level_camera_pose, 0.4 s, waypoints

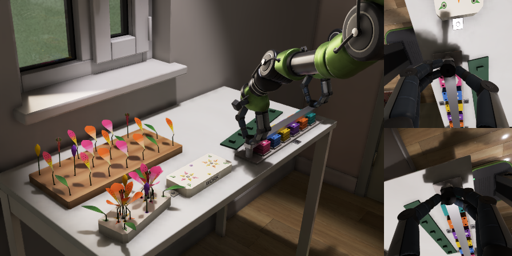R 442 537 1391, 0 100 0, 63 -1 -78, 21, tips 0 -21 144, 12 17 146, -12 18 146. L 186 537 1095, 0 100 0, -59 0 80, 21, tips 0 21 144, 12 -17 146, -12 -18 146. Base. Camera 608, 2 43 90, 100 -4 0
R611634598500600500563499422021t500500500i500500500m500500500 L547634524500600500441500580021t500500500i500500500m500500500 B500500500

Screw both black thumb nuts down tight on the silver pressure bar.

R611634597500600500593500464034t500493500i500508500m500509500 L547634523500600500407500536033t500506500i500491500m500492500
